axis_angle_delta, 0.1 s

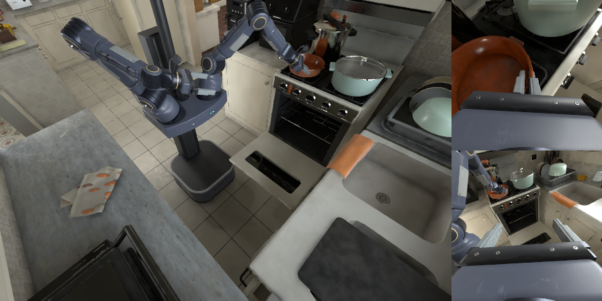R 327 -49 1192, 39 85 -37, 90 -43 -5, 110. L 417 669 967, 54 55 -63, 58 -79 -20, 8. Camera 939 -495 1665, -49 40 -77, 69 72 -6

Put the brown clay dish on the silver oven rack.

right position: 0.0 0.0 0.0; rotation: 0.52 -0.86 -0.04 0.1
left position: 0.0 0.0 0.0; rotation: 0.15 0.88 -0.46 0.1; gripper: 0.0
